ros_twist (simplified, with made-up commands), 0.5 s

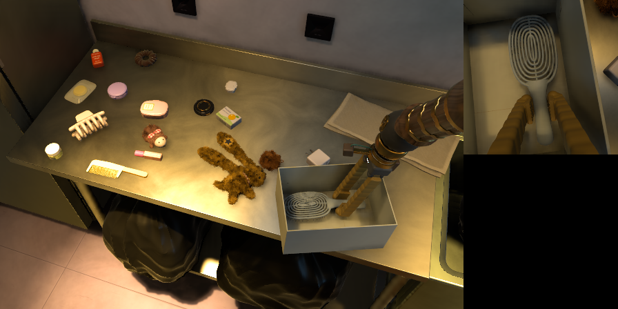R 601 -138 30, 8 23 -97, 95 -33 0, 25. Camera 153 347 1088, 55 -20 -81, -37 -93 -3

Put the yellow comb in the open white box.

twist: {linear: {x: 0.001, y: 0.000, z: -0.003}, angular: {x: 0.00, y: 0.00, z: 0.00}}
gripper: {position: 0.037}
